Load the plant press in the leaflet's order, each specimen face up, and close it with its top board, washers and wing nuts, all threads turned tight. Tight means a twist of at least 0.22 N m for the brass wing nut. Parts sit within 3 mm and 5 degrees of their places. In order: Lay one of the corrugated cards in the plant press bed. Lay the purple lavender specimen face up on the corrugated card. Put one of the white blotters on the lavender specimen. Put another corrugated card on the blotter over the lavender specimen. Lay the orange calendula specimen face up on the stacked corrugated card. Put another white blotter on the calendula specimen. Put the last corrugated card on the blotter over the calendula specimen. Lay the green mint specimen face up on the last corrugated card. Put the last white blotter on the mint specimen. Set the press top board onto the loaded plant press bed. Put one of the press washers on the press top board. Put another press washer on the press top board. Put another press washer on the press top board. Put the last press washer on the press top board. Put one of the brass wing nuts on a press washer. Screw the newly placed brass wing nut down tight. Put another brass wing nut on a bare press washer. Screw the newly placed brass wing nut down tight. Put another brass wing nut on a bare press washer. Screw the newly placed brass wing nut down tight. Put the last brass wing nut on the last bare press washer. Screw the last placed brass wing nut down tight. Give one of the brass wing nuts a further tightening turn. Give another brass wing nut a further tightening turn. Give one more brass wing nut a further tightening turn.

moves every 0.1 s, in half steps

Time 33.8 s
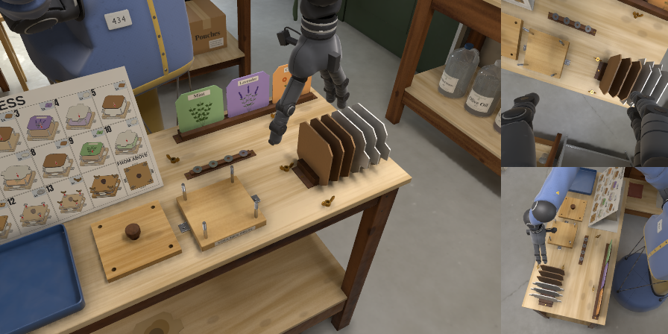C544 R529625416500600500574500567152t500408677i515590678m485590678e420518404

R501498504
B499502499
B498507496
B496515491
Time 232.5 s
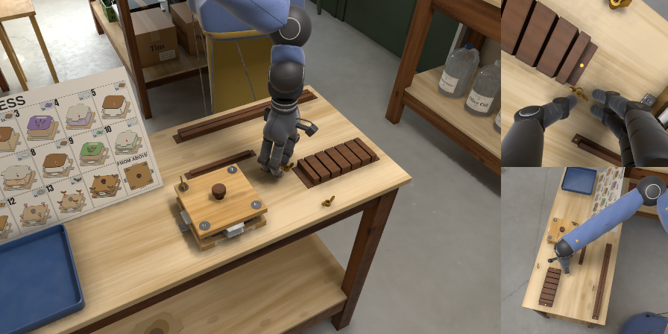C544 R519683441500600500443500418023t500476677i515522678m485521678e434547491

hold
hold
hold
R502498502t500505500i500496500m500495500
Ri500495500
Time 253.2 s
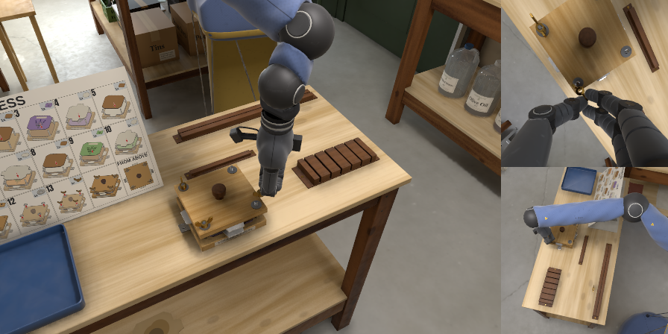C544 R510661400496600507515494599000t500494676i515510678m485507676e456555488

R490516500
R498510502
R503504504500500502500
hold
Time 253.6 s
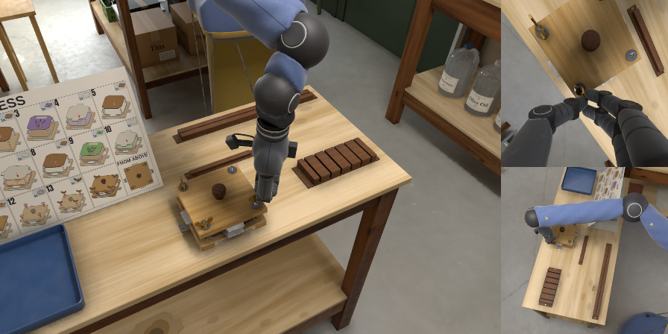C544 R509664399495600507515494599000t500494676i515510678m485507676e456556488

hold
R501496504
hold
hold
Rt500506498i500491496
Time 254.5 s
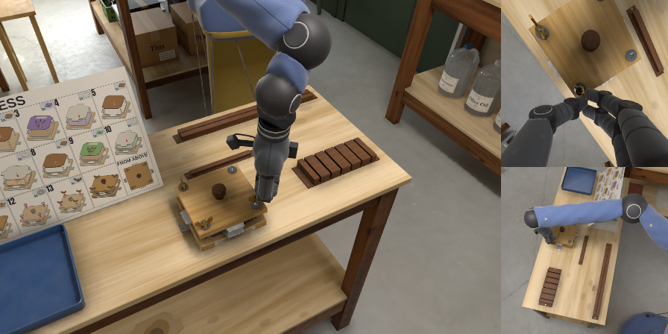C544 R509664399495600507515494599000t500494676i515510678m485507676e457557488

R502504502500500502500
R500504502
R501506504
R501504504500504500500
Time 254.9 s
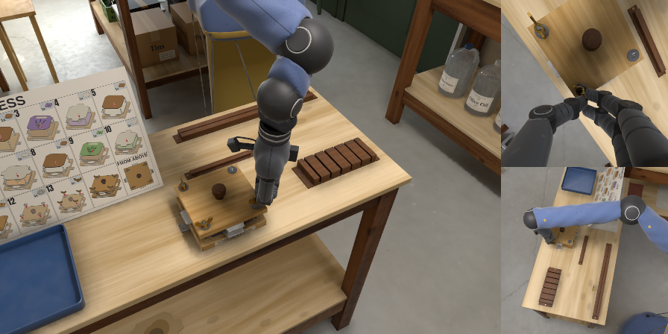C544 R509666399494600507515494599000t500494676i515510678m485507676e458558488

R502502502500516500500
R502498498500530500500
R501496496498538500500
R501498496500538500500e522520497
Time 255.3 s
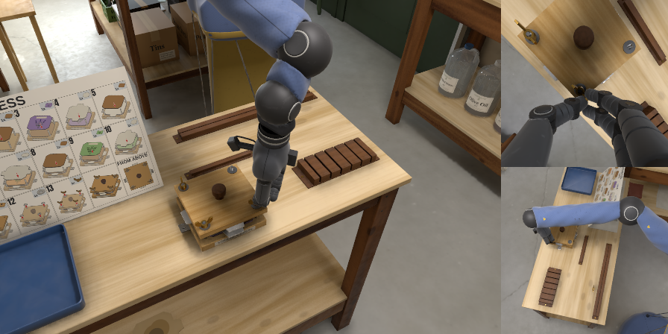C544 R509666398495600508532494594000t500494676i515510678m485507676e458560487

R499496496500538500500e524508500
R501496496500536502500
R500496500500522502500
R500496502500508500500
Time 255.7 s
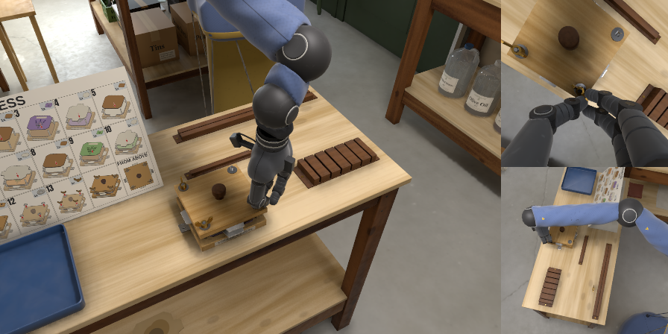C544 R509666397497599510554493584000t500494676i515510678m485507676e460561487

Rt500505498
Rt500506497
Rt500505498i500493497m500497499
R501496504498500500500t500502499i500498499m500499500
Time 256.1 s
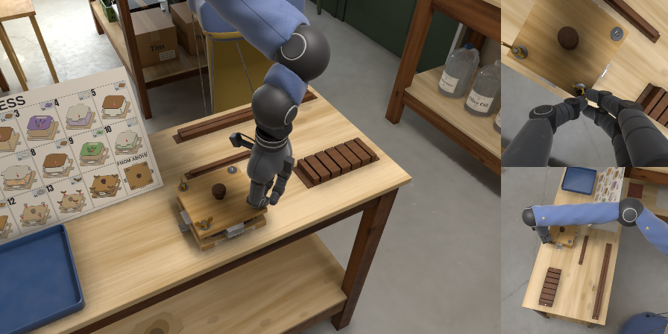C544 R509666397497600510554493584000t500494676i515510678m485507676e459561487

R501496504496500501500t500499500i500501500m500501500
R499496506496500499500t500498500i500502500m500502500
R499496508493500497500t500496500i500503500m500503500
R497496509491500497500t500496500i500504500m500505500
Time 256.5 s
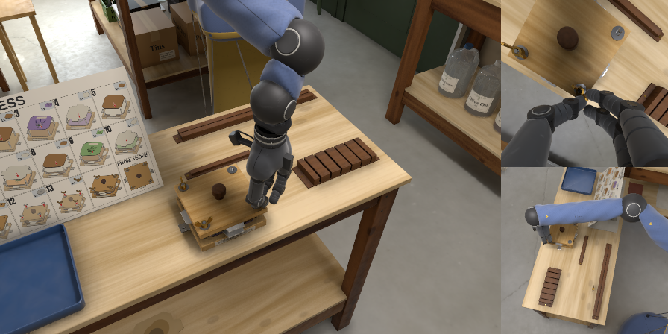C544 R509666397498600505554496584000t500491676i515513678m485510677e454559487

R497494509489500498500t500483500i500512500m500513501
R497494509491500497500t500475499i500517500m500519501
R499494506493500497500t500474499i500512500m500514501
Rt500490500
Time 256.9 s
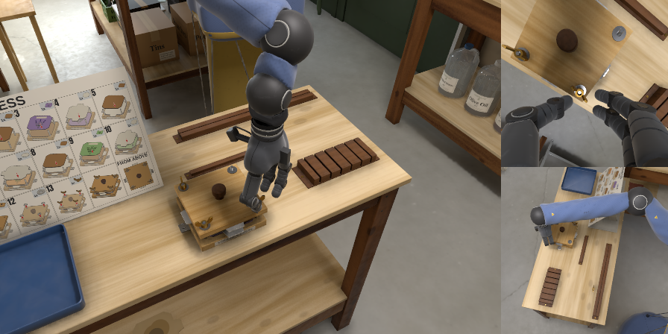C544 R508665398500600500554500584039t500465675i515528678m485527678e445557487

Rt500501501
Rt500505501m500501500
hold
R497496507
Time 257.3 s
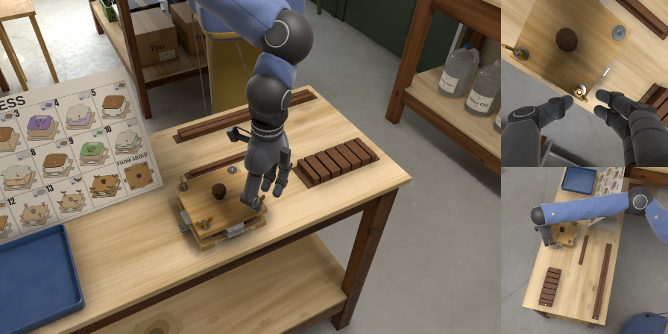C544 R508665398500600500554500584036t500469676i515528678m485528678e445557487

R478498516
R462498526
R468498544
R495496556t500501500
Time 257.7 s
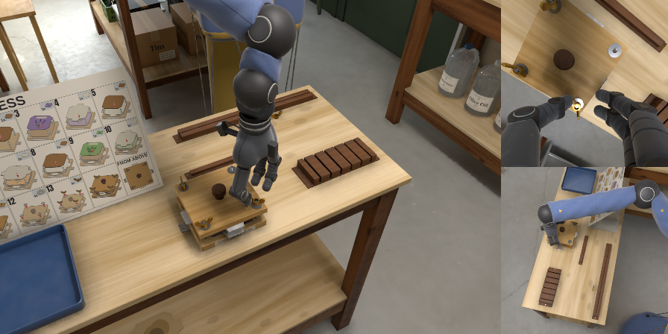C544 R503666404500600500554500584037t500468677i515528678m485528678e435555488

R526496550500500500500
R549496531
R557500499t500504499
R548500472
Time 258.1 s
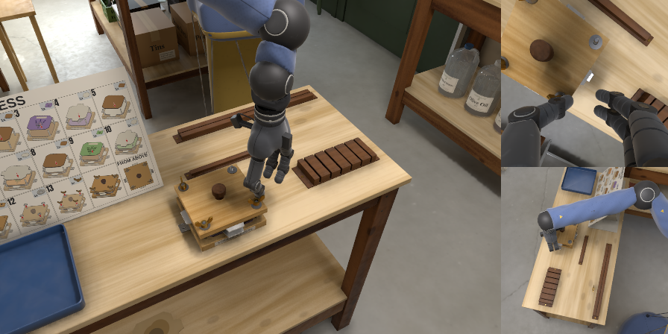C544 R511666408500600500554500584035t500471676i515528678m485528678e437554488

R523498454
R494498448
R462498464e510510496
R445498488t500496501
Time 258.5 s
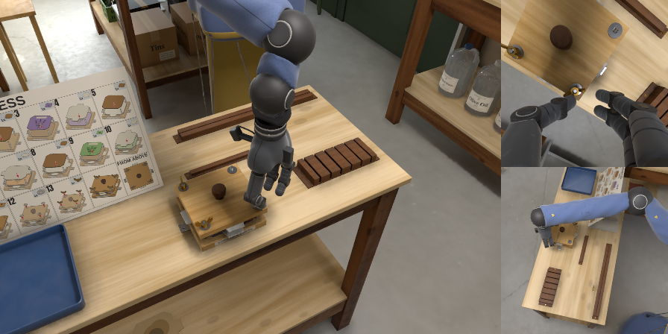C544 R508666399500600500554500584032t500474676i515528678m485528678e444557487

R449496520t500495501
R467496546t500496501
R499496557t500498501
R529496552
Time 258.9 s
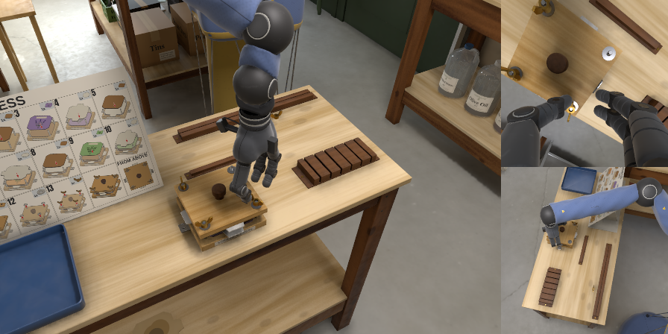C544 R504666407500600499554500584039t500466678i515528678m485528678e432554489

R551498528t500502500
R557498499t500504499
R546498470t500505499
R525500452
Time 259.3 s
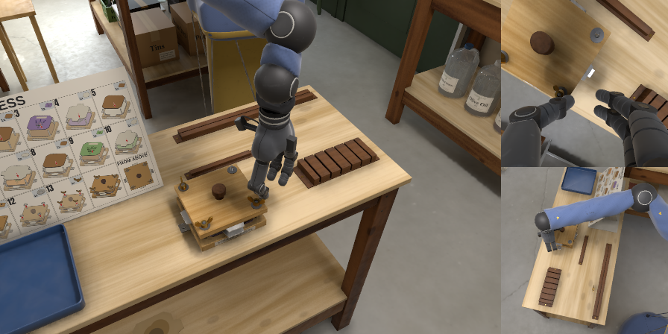C544 R512666405500600500554500584033t500472676i515528678m485528678e440555488

R490500449
R462500464e510512496
R446496492t500496500
R447496523
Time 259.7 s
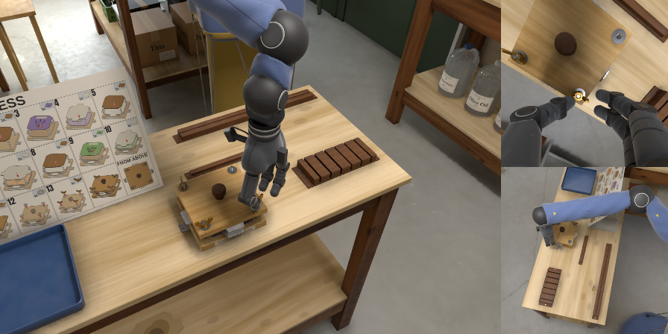C544 R505666399500600500554500584034t500471676i515528678m485528678e442557487

R467496546t500496500
R497496557
R530496548
R551496526t500502500
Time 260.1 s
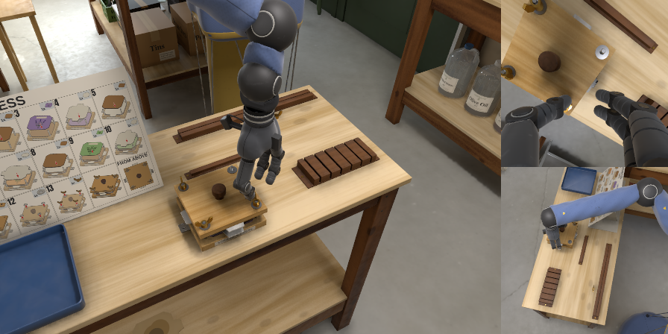C544 R506666409500600499554501584040t500466677i515528678m485528678e432554489

R556498495t500504500
R550498470t500505500
R521500452
R490500449t500501500
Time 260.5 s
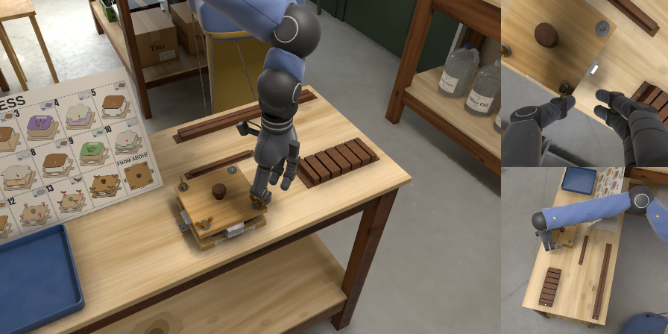C544 R513666402500600500554500584032t500473676i515528678m485528678e444557487

R458500466t500498501e503510495
R444498493t500497501
R451494524t500496501
R469496547
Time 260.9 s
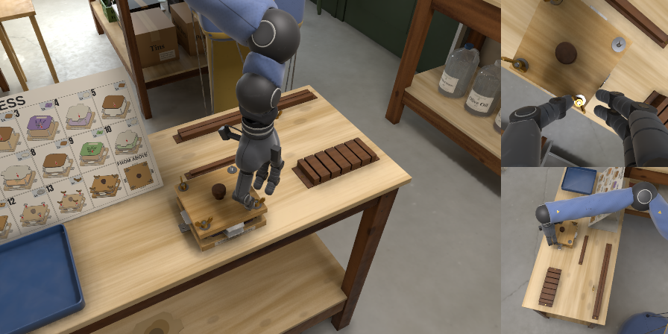C544 R504666400500600500554500584035t500470677i515528678m485528678e438556488

R501496557t500498500
R530496548
R552496524t500502499
R558498495t500504499
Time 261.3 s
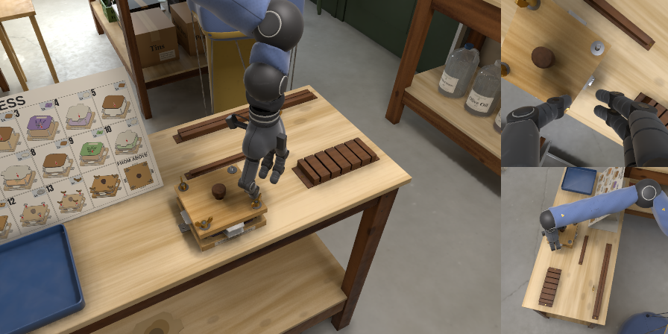C544 R508666409500600500554501584038t500468677i515528678m485528678e434554488

R545498466t500505499
R522500450
R484500452
R458498466t500497501e504510497
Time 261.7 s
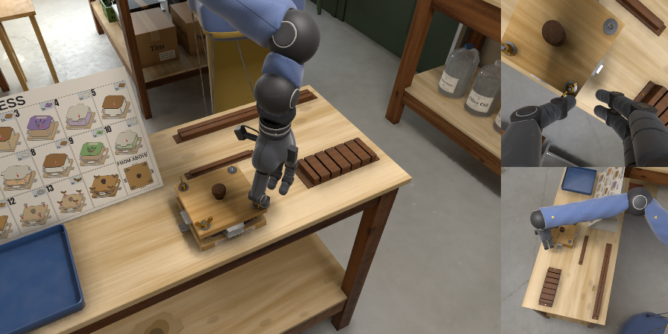C544 R512667401500600500554500584032t500474676i515528678m485528678e445558487

R445496497t500496501e466496501
R450496526t500496501
R473496547t500496501
R497496555
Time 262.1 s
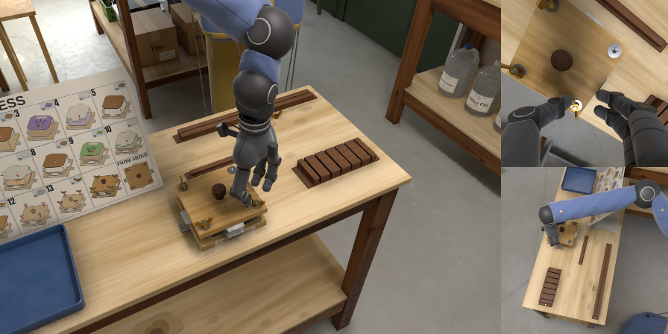C544 R503667405500600499554500584039t500467677i515528678m485528678e434555488

R509496541t500501500
hold
Rt500504499
Rt500504499
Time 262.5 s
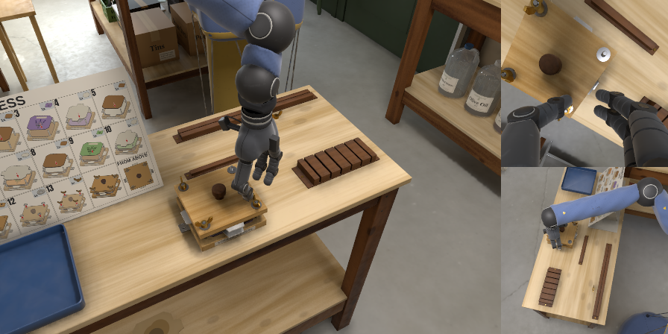C544 R504667408500600500554500584038t500467677i515528678m485528678e431554489

Rt500504499
R500492502t500504499
R498486502t500504499
R499476506500504500500t500504499
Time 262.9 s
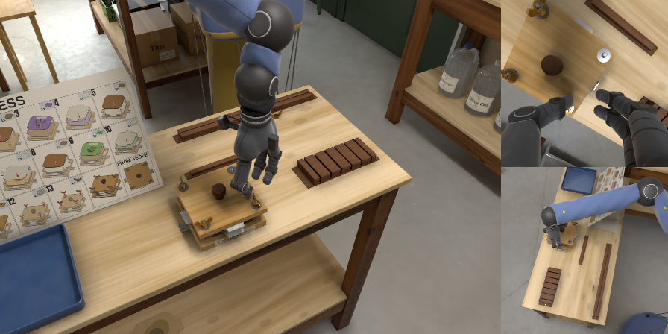C544 R503665408500600500554500584035t500470677i515528678m485528678e431554489

R503470516500510500500
R508472537500518500500t500501500
R516478560500524500500t500499500
R521490584500528500500t500498500e468496505
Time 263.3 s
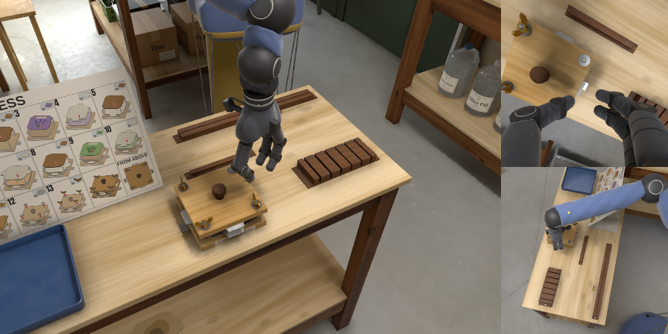C544 R505661417500600499565500576034t500471676i515528678m485528678e427551490

R528500599500528500500e473486508
R529510607500526500500e482478511
R531512608502522500500e483488507
R530514611502522500500e482504501
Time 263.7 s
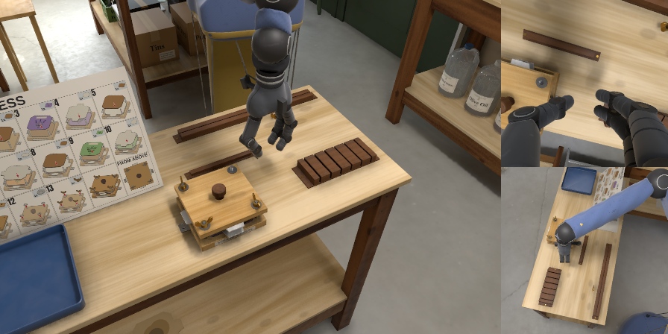C544 R511663438500600499578501563035t500470676i515528678m485528678e421547493

R530516609502520500500e483514497
R530518609502520500500e489516496
R530518609502520500500e495516495
R530520609502520500500e499518492
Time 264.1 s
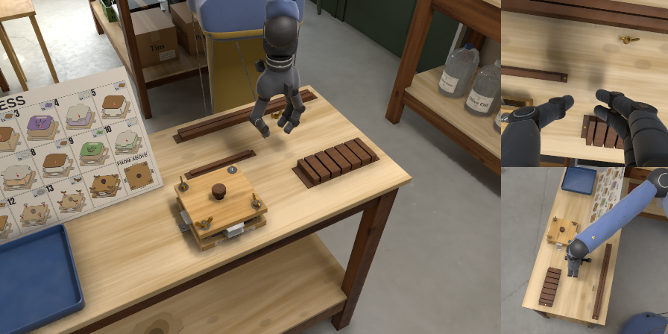C544 R518667460500600499587501550036t500470676i515528678m485528678e418548493

R529522607502520500500e505520491
R529524607502524500500e508524489
R529526605502526500500e514524488
R527524595502528500500e514522488
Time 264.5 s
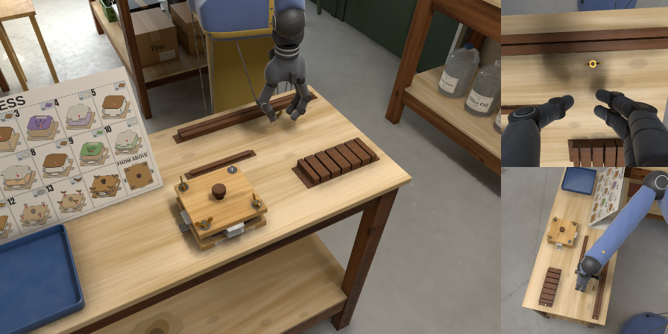C544 R524673482500600499594501534036t500470676i515528678m485528678e421551491

R523524579502528500500e517522489
R515520556502524500500
R509512533502516500500
R504504515502508500500
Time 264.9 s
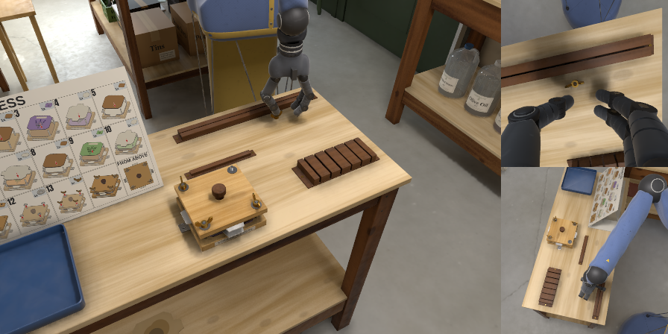C544 R526677491500600499598500520036t500470676i515528678m485528678e424555489

hold
hold
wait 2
R503506504
R503516504
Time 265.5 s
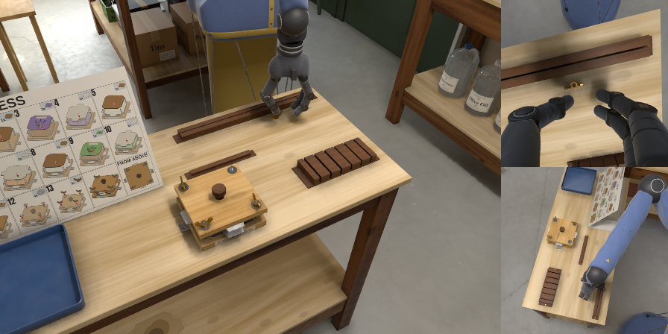C544 R527677492500600500598500519036t500470676i515528678m485528678e424555489

R500526502
R500528502
R499520504
R495512505
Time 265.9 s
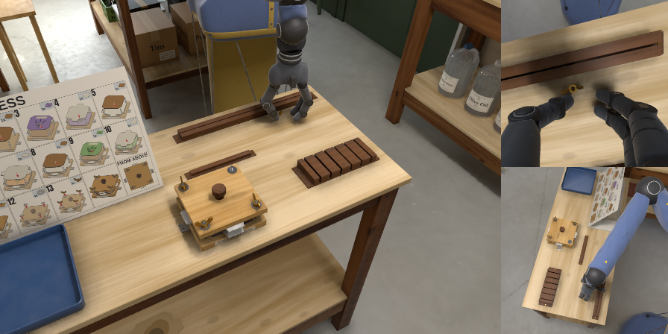C544 R526683492500600500598500519036t500470676i515528678m485528678e425559488

R487504508
R483500511
R486498512
R492494511
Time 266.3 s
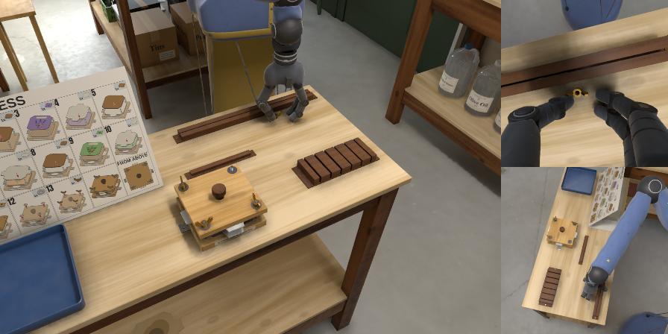C544 R523683493500600500598500519035t500470676i515528678m485528678e422560488

R497482507e495488505
R502468500e495480507
R504462499e493480507
R504466501e495482507
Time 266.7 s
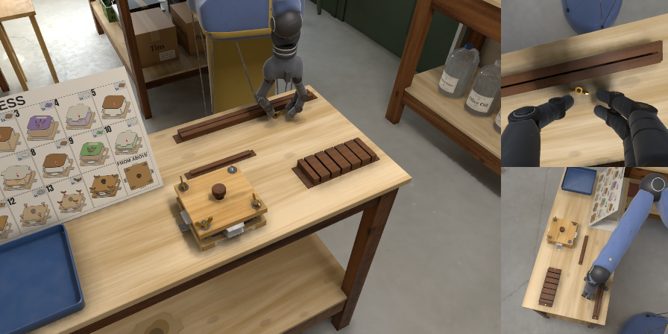C544 R523678494500600500598500519035t500470676i515528678m485528678e421556489

R502480502
hold
hold
hold
hold
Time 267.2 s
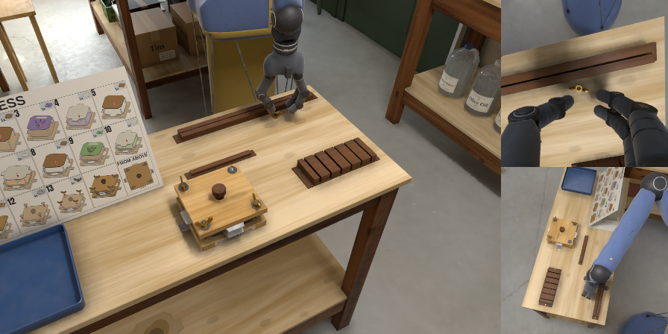C544 R523676494500600500598500519035t500470676i515528678m485528678e421554490

R502490510
R503482518
R503470530e500474510
R503462542e505444521
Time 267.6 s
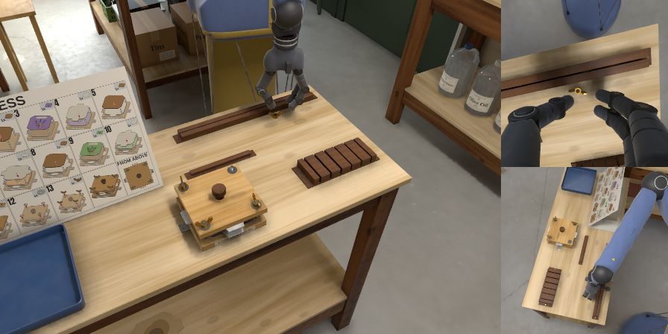C544 R523673497500600500598500519035t500470676i515528678m485528678e421552491

R504460550e508442523
R504466552e504462515
R505478542
R502486528
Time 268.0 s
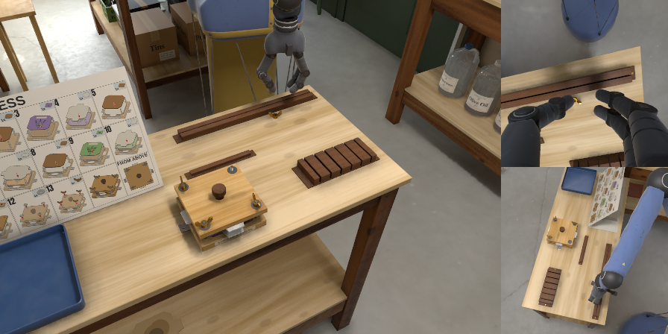C544 R524667506500600499598500519035t500470676i515528678m485528678e423542495

R502494514
hold
R503498504
hold
hold
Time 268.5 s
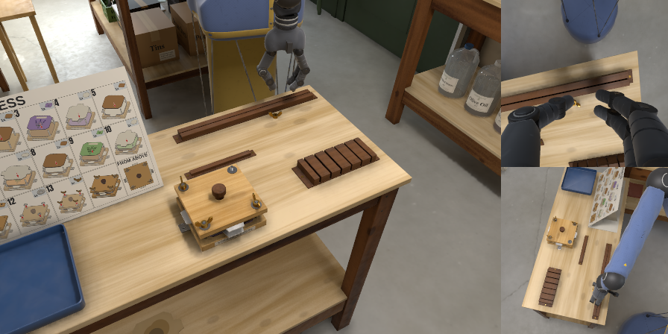C544 R524666508500600500598500519035t500470676i515528678m485528678e423542495

hold
R501502496502494498500t500504500i500495500m500496500
R500508486506484497500
R498520472510470496500t500504500m500496500
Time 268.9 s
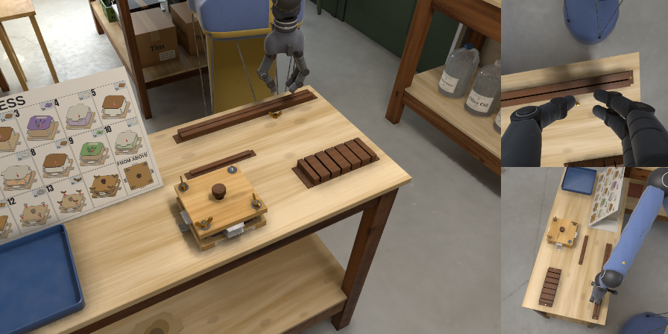C544 R524668506501600503596498527029t500473676i515524678m485525678e422543494

R498530462513460494500t500499500i500500501m500500501
R499534458517454493500t500502500i500498500m500498500e482536489
R502532459515456496500
R501524469512466496500i500497499m500497499
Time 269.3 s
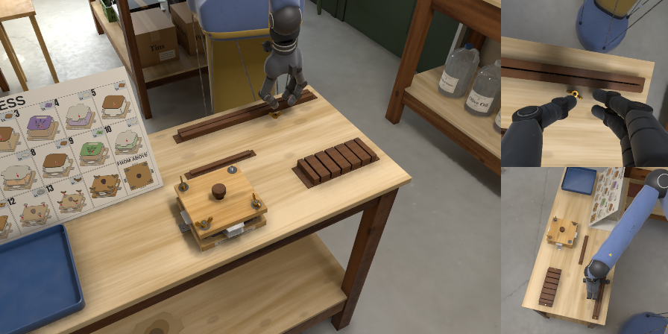C544 R523675497502599515583490555025t500475676i515523678m485523678e419550492

R501514482508476497500i500499500m500499500
R501504492t500502500i500498500m500498500
Rt500501500i500500501m500500501
Rt500503499i500498499m500498499
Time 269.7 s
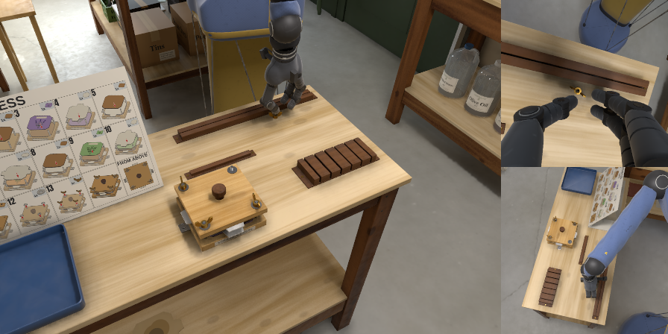C544 R523676495503598517579487560022t500477676i515522678m485522678e419552491

Rt500500501i500501500m500501500
Rt500499501m500501500
R500498502m500501501
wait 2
R502506502
R502516502
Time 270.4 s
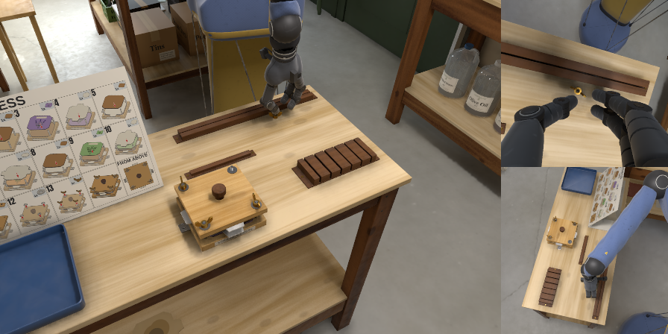C544 R523677495503599517579488560023t500477677i515522678m485522679e419552491

R502526502
R502528502
R500522502
R500512502
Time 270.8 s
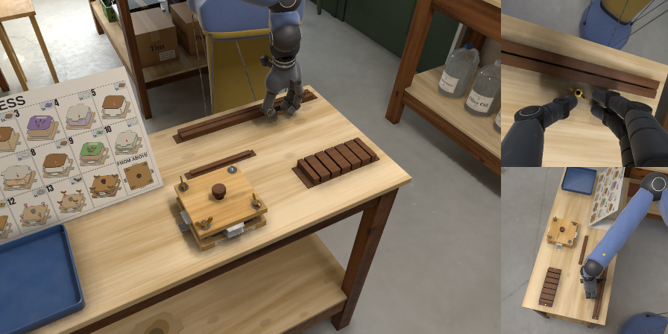C544 R523682495502598517579488560023t500477677i515522678m485522679e420556490

hold
hold
Rt500505500i500495500m500494499
hold
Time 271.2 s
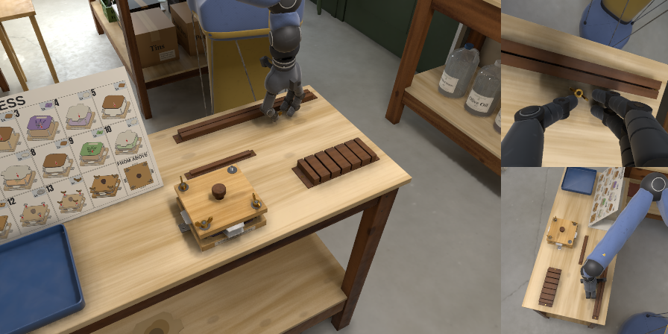C544 R523683495502599517579488560021t500478677i515521678m485521678e420556490

Rt500505500i500495500m500494500
Rt500504500i500495500m500495500
Rt500504500i500495500m500495500
Rt500504500i500495500m500495500
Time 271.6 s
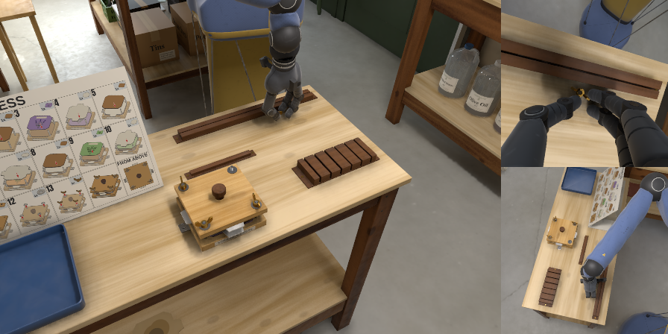C544 R523683495502599517579488560008t500484676i515515678m485514678e420556490

Rt500504500i500495500m500495500
Rt500504500i500495500m500495500
Rt500504500i500495500m500495500
Rt500504501m500497500
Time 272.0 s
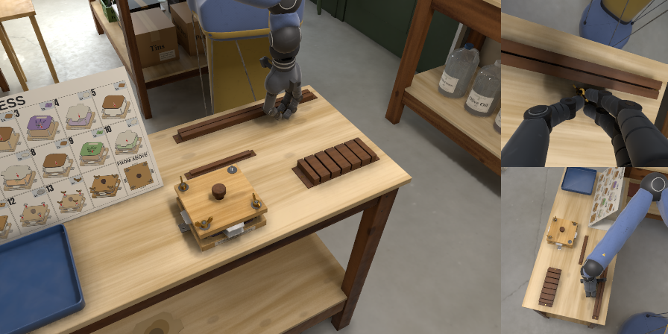C544 R523683495503599517579488560000t500489676i515509679m485508678e420556489

Rt500501499i500498499m500499499
Rt500504498i500496498m500497498
Rt500507496i500493496m500495497
hold
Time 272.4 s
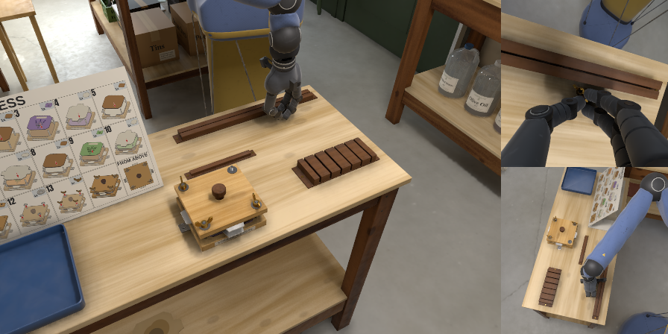C544 R523683495503599517579488560000t500491676i515508678m485505677e420556489

Rt500507497i500493497m500495498
hold
hold
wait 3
R502496502
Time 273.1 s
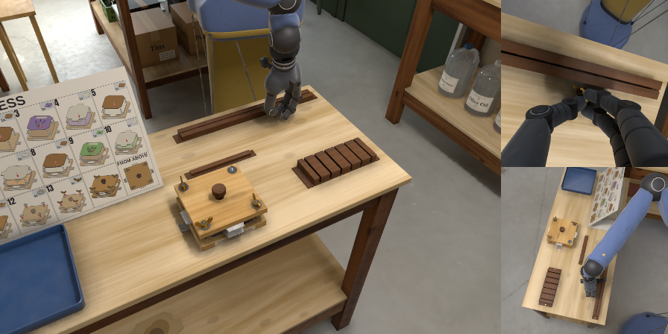C544 R523683495503599517579488560000t500492675i515508677m485504676e420556489

R502492502e500494502
R500482500e503486506
R497470496
R493460481498500500500
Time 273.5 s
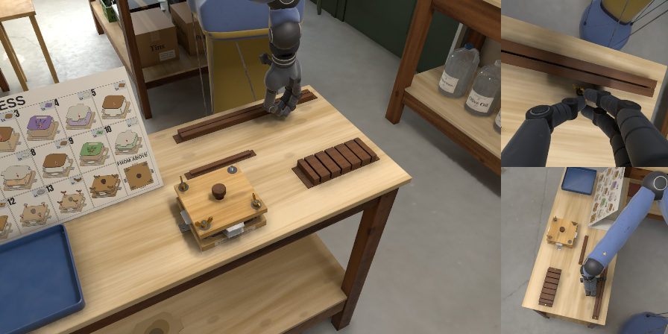C544 R523679494503599517579488560000t500492675i515508677m485504676e420553491

R485456460498498500500
R476456437498498500500
R468458416496498501500
R464462404496498503500e486476512
